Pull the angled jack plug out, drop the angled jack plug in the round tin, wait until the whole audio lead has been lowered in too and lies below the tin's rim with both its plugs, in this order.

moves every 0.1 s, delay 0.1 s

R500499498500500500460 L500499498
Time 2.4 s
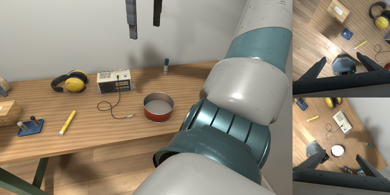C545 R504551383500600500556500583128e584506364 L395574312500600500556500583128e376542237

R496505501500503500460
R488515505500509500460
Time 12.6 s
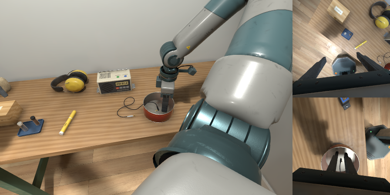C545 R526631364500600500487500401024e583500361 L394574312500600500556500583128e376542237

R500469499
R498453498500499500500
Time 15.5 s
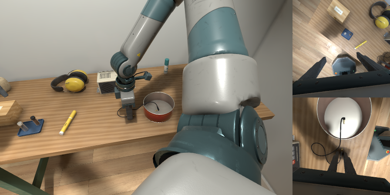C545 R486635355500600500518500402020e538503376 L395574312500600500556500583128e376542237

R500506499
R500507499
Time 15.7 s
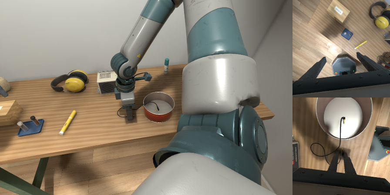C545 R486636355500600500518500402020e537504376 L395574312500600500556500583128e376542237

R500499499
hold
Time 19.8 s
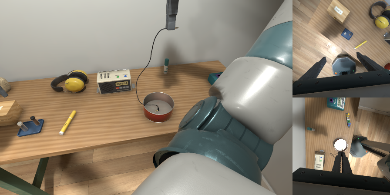C545 R524546376501599488519488403005e597491342 L394574312500600500556500583128e376542237

R516479507
R508489503
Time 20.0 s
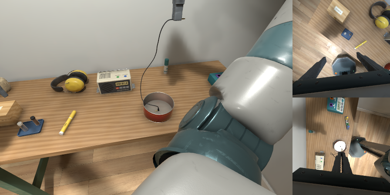C545 R529539379502599485519485403005e597491341 L394574312500600500556500583128e376542237

hold
hold
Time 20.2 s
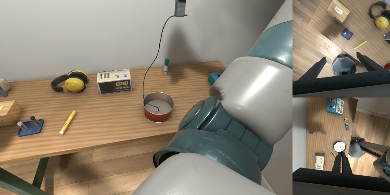C545 R530538379503599485519485403005e597490341 L394574312500600500556500583128e376542237

hold
hold
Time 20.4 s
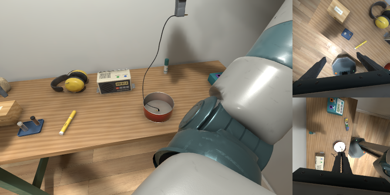C545 R530538379503599485519485403005e596490341 L394574312500600500556500583128e376542237

hold
hold
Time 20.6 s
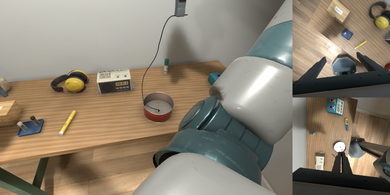C545 R530538379503599485519485403005e596490341 L394574312500600500556500583128e376542237

hold
hold
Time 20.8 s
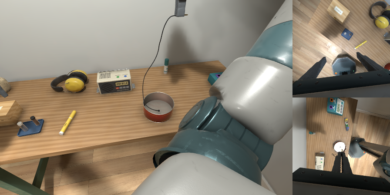C545 R530538379503599485518485403005e596490341 L394574312500600500556500583128e376542237

hold
hold
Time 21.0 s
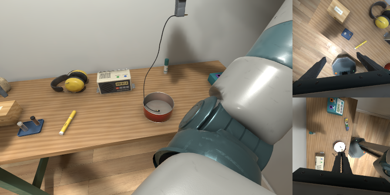C545 R530538379503599485518485403005e596490341 L394574312500600500556500583128e376542237

hold
hold
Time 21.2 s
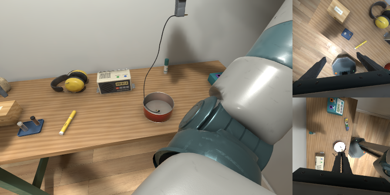C545 R530538379503599485518485403005e596490341 L394574312500600500556500583128e376542237

hold
hold
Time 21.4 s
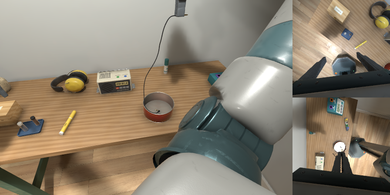C545 R530538379503599485518485403005e596490341 L394574312500600500556500583128e376542237

hold
hold
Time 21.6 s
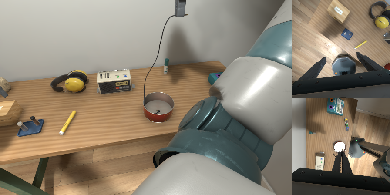C545 R530538379503599485518485403005e596490341 L394574312500600500556500583128e376542237

hold
hold
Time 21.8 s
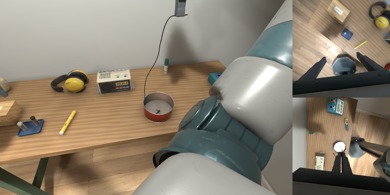C545 R530538379503599485518485403005e596490341 L394574312500600500556500583128e376542237

hold
hold
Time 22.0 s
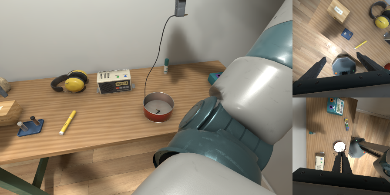C545 R530538379503599485518485403005e596490341 L394574312500600500556500583128e376542237

hold
hold
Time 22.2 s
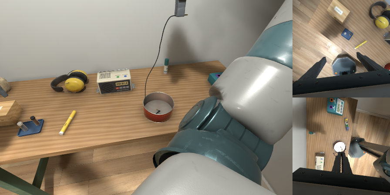C545 R530538379503599485518485403005e596490341 L394574312500600500556500583128e376542237

hold
hold
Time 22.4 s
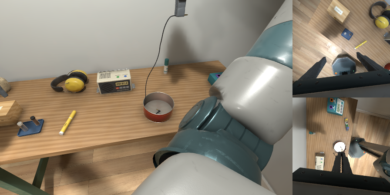C545 R530538379503599485518485403005e596490341 L394574312500600500556500583128e376542237

hold
hold
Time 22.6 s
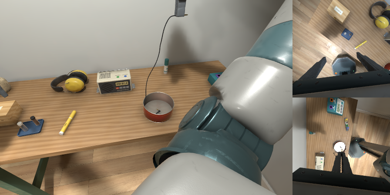C545 R530538379503599485518485403005e596490341 L394574312500600500556500583128e376542237

hold
hold
